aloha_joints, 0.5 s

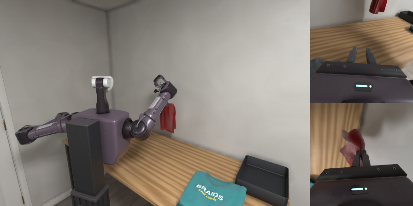R joints 138 24 -129 69 -67 28 -136, 673 -219 415, 47 1 -88, 88 0 47, 7. L joints 111 128 -108 128 -46 34 -124, 385 336 242, 61 -67 -42, -74 -67 0, 29. Torso joints 713. Base. Camera -692 -573 779, 92 31 -24, 32 -95 0
[1.931, 2.233, -1.879, 2.236, -0.809, 0.585, -2.159, 0.26, 2.406, 0.414, -2.253, 1.197, -1.169, 0.488, -2.370, 0.07, 0.713, 0.000, 0.000, 0.000]

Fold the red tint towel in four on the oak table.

[1.933, 2.235, -1.876, 2.251, -0.810, 0.575, -2.150, 0.26, 2.409, 0.428, -2.255, 1.206, -1.164, 0.484, -2.378, 0.04, 0.713, -0.003, -0.019, -0.015]
